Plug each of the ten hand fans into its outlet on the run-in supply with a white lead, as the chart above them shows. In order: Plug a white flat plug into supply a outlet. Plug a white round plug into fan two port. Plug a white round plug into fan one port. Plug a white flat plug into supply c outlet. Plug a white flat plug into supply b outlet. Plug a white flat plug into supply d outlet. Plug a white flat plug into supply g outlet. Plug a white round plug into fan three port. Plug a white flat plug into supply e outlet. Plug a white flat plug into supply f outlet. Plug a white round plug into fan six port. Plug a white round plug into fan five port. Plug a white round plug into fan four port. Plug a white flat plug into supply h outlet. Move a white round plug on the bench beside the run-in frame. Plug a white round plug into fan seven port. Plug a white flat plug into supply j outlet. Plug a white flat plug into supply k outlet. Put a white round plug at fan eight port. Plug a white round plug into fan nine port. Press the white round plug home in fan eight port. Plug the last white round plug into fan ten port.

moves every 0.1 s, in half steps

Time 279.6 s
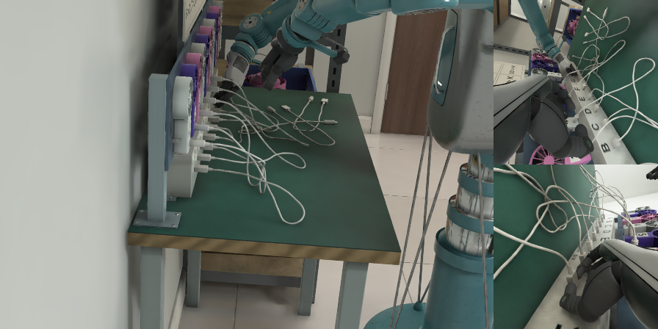C523 R490641679444583498502499400005t521532606i519560607m507545562e573563705 L515601590450587497505499400018t517476606i517430608m507456575e565534506

hold
hold
hold
R493498503t499512494i502488494
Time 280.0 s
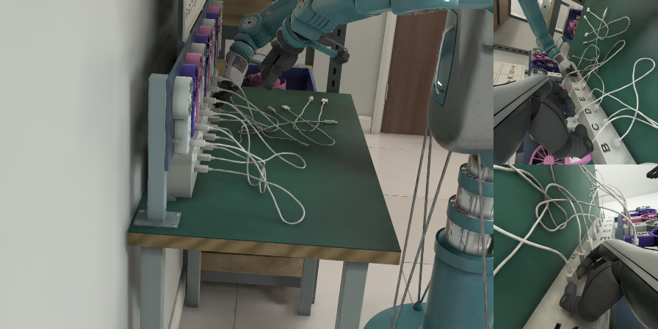C523 R489641679443582498502499400005t521532607i518560607m507545562e573563705 L515601590450587497505499400018t517476606i517430608m507456575e565534506

R498500502t500500499i500499500
R498500500t500499500i500501500
R500500500t500498500i500502500
R510500500500504500500t500497501i500502500
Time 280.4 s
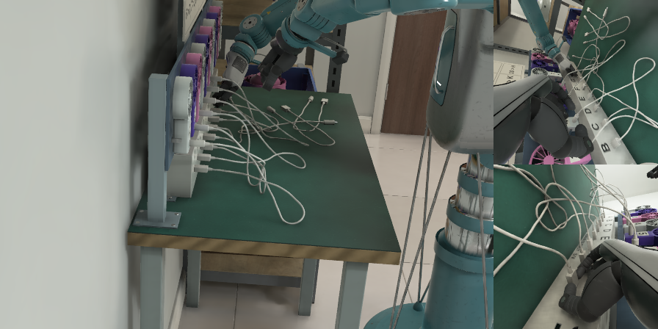C523 R489641679443582499502499400007t521531606i518561608m507545562e573562706 L515601590450587497505499400018t517476606i517430608m507456575e565534506

R523502499500506500500t500496501i500503500
R531504501500506500500t500496500
R531502501502506500500t499499499i499503500m500499503
R519502498t498501499m500499506
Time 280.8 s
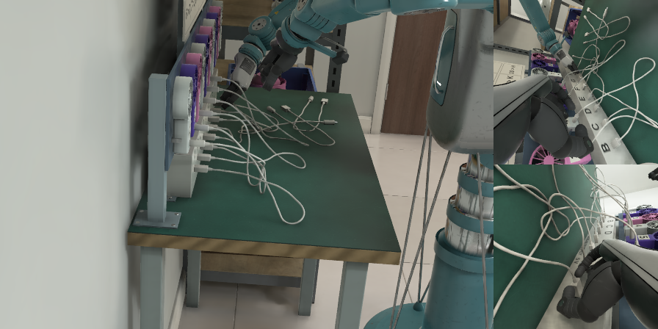C523 R495642679443582502497500400013t521527607i518564608m507545563e576558714 L515601590450587497505499400018t517476606i517430608m507456575e565534506

R506500499500502500500t497501500
Ri500501500m500500506
Rt498503500i500497500m499499507
Rt500505500i501495500
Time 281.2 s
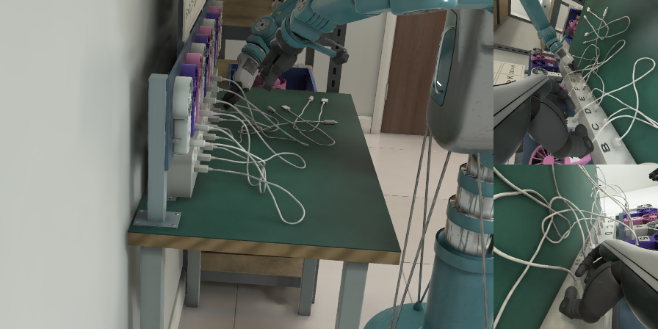C523 R496642679443582502496500400011t518528607i518565608m507544571e576558715 L515601590450587497505499400018t517476606i517430608m507456575e565534506

Rt500505500
Ri500495500
Rt500502500i500496500
hold
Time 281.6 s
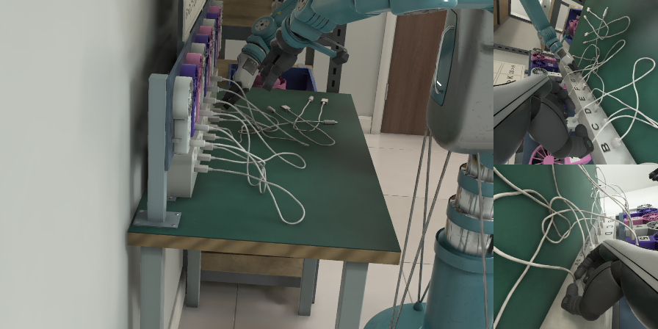C523 R496642679443582502496500400003t518533607i518559608m506543574e576558715 L515601590450587497505499400018t517476606i517430608m507456575e565534506

Rt500502500
Rt500503500
Rt500501498i501496498m500501500
Rt500500499i500499500
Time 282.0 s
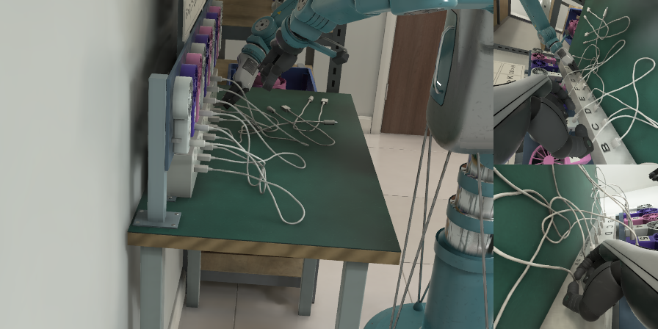C523 R496642679443582502496500400000t518536606i519556607m506543574e576558715 L515601590450587497505499400018t517476606i517430608m507456575e565534506

Rt500501499i500498499
R498500502t501506498i501495498m500500498
R496500501t500500501i500499500m500500501
R493500503t500500501i500502501m500500501
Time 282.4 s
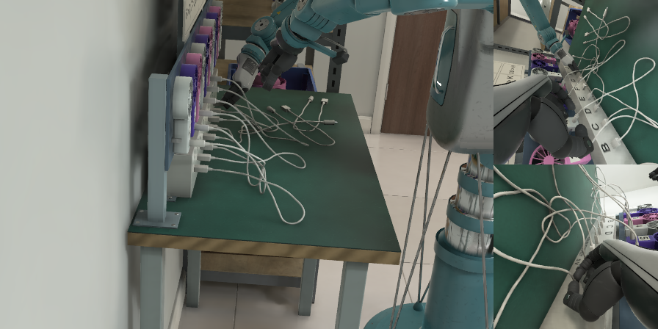C523 R495642679443582502496500400000t518537606i519555607m506543573e576558715 L515601590450587497505499400018t517476606i517430608m507456575e565534506

R491500504
R487498501t499500501i499503501
R486496499t499499501
R485496501
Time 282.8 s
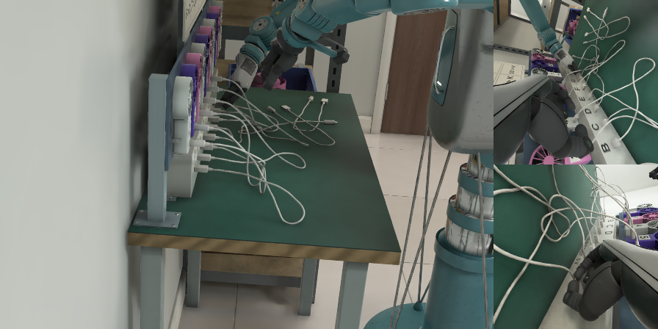C523 R495642679443582502496500400000t519538606i519557607m506544574e576558713 L515601590450587497505499400018t517476606i517430608m507456575e565534506

R487498503t498498502i499502502
R487498503
R485498503t497498502
hold
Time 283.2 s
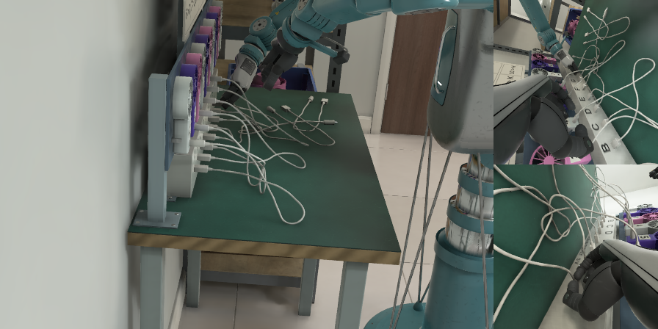C523 R495642679443582502497500400000t519537606i519557607m506544574e575559713 L515601590450587497505499400018t517476606i517430608m507456575e565534506

hold
R487496503t496494502i498506503
R489498502t495487502i497513502
R494498501t495483502i497517502
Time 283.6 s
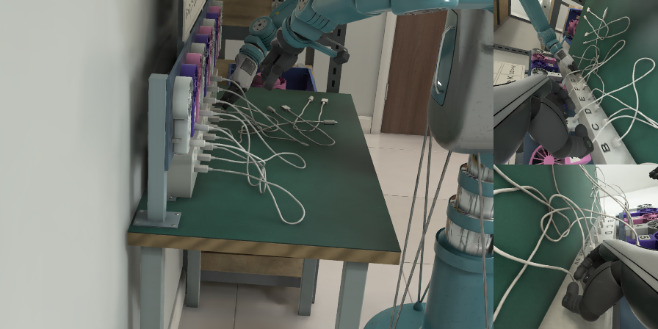C523 R495642678443582502496500400006t518533606i518563608m506544574e575559713 L515601590450587497505499400018t517476606i517430608m507456575e565534506

R498496502t496483501i497517501
R505490503t496487501i500503499
R516486500t501500500i501496499
R528480502t502506499
